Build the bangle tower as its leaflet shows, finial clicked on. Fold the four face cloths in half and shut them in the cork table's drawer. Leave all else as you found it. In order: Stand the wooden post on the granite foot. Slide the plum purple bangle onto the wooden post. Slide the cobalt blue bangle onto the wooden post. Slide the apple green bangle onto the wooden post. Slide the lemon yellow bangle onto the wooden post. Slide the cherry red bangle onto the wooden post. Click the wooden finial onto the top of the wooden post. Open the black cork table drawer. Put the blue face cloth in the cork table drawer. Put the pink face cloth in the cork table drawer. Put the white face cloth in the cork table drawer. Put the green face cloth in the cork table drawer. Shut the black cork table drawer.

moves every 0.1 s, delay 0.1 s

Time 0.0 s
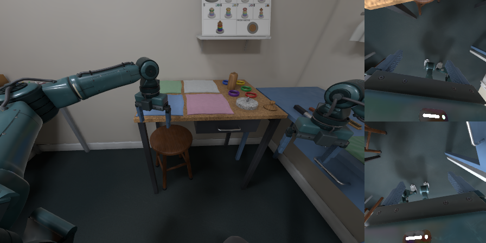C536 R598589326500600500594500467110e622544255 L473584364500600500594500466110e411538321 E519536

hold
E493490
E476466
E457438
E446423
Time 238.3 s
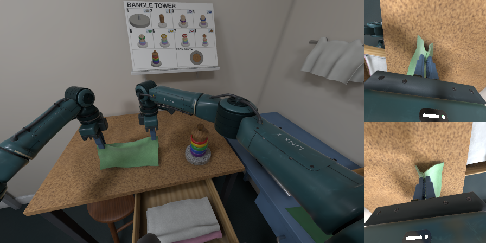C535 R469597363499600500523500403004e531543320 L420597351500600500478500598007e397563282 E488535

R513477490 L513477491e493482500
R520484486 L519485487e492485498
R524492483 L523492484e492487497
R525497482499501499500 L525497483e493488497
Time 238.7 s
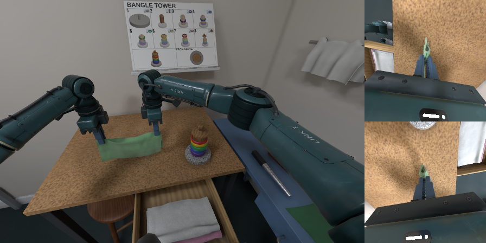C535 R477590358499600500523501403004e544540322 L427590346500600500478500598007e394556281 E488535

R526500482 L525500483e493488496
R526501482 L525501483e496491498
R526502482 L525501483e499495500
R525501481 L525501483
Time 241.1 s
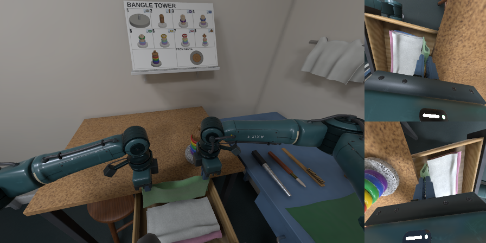C535 R521616326500600499520499402004e594554312 L471616316501600499479501598007e402566284 E488535

L499502500
R500500500
L500500500
hold
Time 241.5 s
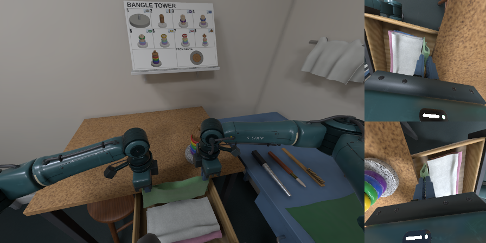C535 R521616326500600499520499402004e594554312 L471617316501600499479501598007e402567284 E488535

hold
hold
hold
hold
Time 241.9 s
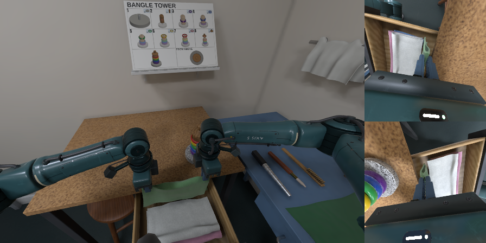C535 R521616326500600499520499402004e594554312 L471617316501600499479501598007e402567284 E488535

hold
hold
hold
hold
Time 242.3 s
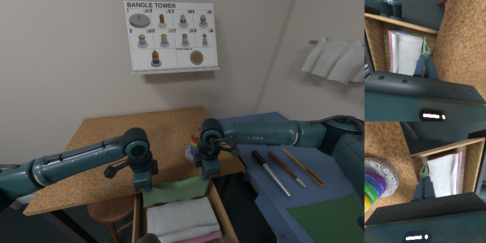C535 R521616326500600499520499402004e594554312 L471617316501600499479501598007e402567284 E488535

hold
hold
R500503500 L500503499500500501500
R501507499 L501506498
R502511496501500500500 L503510497
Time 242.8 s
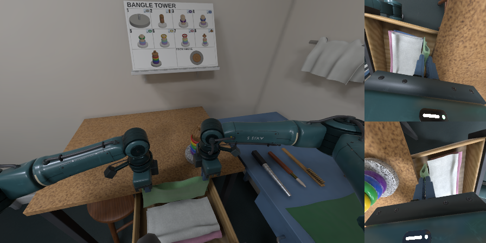C535 R521617326500600499520499402004e594554312 L471617315500600500479500598007e403567284 E488535

R503512494 L504512494500501500500
R504512491 L504512490
R504509488 L503509487501500500500e501516493
R503507486 L503507486e503526489
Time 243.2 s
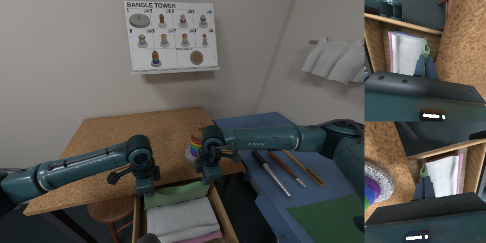C535 R522622323500600500520500402004e596557310 L472622312500600500480500598007e403571282 E488535

R503507486 L503507485e505529487
R504508486 L504508486e506526488
R504509486 L503509487e506522488
R503510487 L503510487e505519489
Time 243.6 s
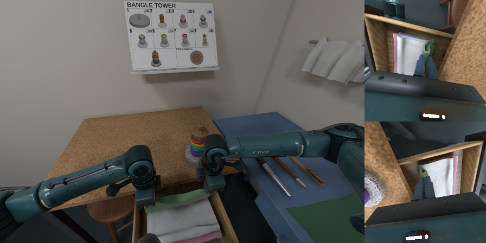C535 R524625317500600500520500402004e597558309 L474625306500600501480499598007e405582277 E488535

R502510488 L502511487e504517489
R502511489 L502512488e504516489
R503511489 L502512489e504514490
R503512488 L503512489e503513490
